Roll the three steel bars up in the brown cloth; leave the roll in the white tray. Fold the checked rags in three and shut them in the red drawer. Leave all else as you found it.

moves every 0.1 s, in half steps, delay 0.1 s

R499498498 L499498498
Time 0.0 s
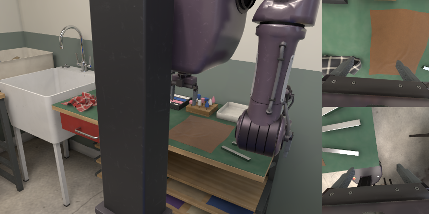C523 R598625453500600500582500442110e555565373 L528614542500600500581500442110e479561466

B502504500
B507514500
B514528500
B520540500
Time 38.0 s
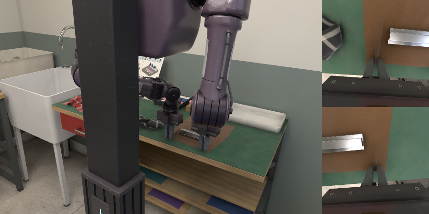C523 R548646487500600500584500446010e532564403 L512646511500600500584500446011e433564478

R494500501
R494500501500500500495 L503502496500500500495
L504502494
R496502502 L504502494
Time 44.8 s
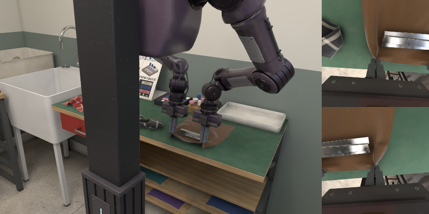C523 R548638492490598485584500446002e582547438 L516638513490598484584500446002e461532542

R512482519485498510500e501472562 L511482517485500510500
R512484519485500510500e496472560 L513486518487500509500
R512488521487500509500e491472558 L512488521488500508500
R514492520488500508500e487472560 L512492521488500508500
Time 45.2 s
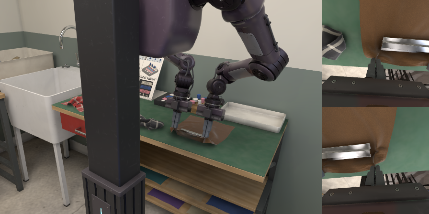C523 R551635496483595475584500446002e582543447 L518635517484595474584500446002e466531542

R514496520488500508500e481470561 L512496521488500508500
R514502520489500505500e469474564 L513502522490500507500e558488482
R512506521491500504500e458478563 L512506521490500507500e563486478
R512508519492500506500e448480561 L512508519492500506500e560492473
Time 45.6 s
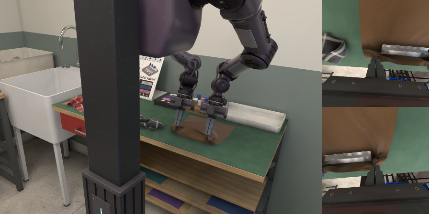C523 R554635501478592466584500446002e578537459 L521635522478591466584500446002e475529539

R509506513494500505500 L510508515496500504500e550498471
R506502508496500502500 L506504508496500502500e539500474
R504500503 L502500504e527498482
L498500501e517498489
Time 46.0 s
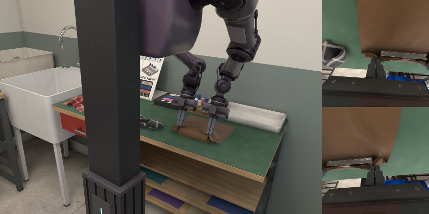C523 R556637505475589462584500446002e569534470 L524637525476589462584500446002e485528534

Le512502492
R499498494
hold
hold
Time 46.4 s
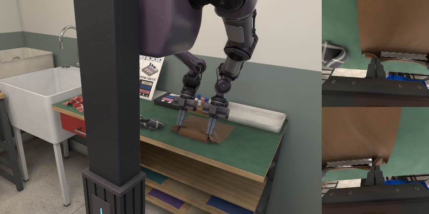C523 R556637505475589462584500446002e567533471 L524637525476589462584500446002e486528534

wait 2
L496496497
hold
L496496497
hold
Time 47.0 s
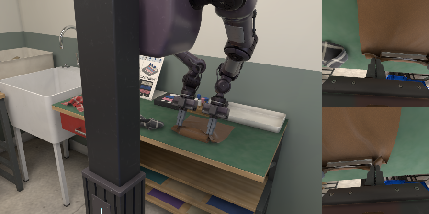C523 R556637505475589462584500446002e567533471 L524637525476589462584500446002e485528534

hold
R498496496 L497498499
R501498497502500499500 L498500501502500499500
R504498500504500498500 L500502504504500498500
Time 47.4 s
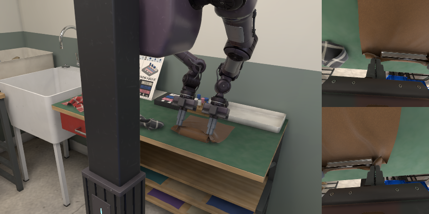C523 R556637505475589462584500446002e566533471 L523637525476589462584500446002e485528534

R505500502505500497500 L502502508505500497500
R506502504506500495500 L504502509506500495500
R506504504506500495500 L504504509508500494500
R505504506507500496500 L504506507507500496500
